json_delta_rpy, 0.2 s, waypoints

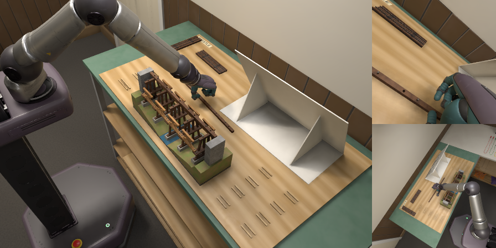R 601 -213 29, 0 0 -100, 100 -5 0, 10, tips 18 29 106, 17 65 108, 6 44 74, -10 40 66, -21 39 59. Base. Camera 32 -906 861, 39 55 -74, 82 -58 0

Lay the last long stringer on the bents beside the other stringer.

{"arm": {"position": {"x": 0.0, "y": 0.0, "z": -22.0}, "rotation": {"roll": 0.5, "pitch": -0.4, "yaw": 0.2}, "grip": 0.10, "thumb": {"thumb_x": 0.0, "thumb_y": 0.5, "thumb_z": 0.1}, "index": {"index_x": -0.3, "index_y": 0.0, "index_z": -0.1}, "middle": {"middle_x": 0.0, "middle_y": 0.0, "middle_z": 0.1}, "ring": {"ring_x": -0.1, "ring_y": -0.1, "ring_z": -0.8}, "little": {"little_x": -0.6, "little_y": 0.1, "little_z": -1.1}}, "base": {"forward": 0.0, "left": -0.1, "turn_left": 0.0}}
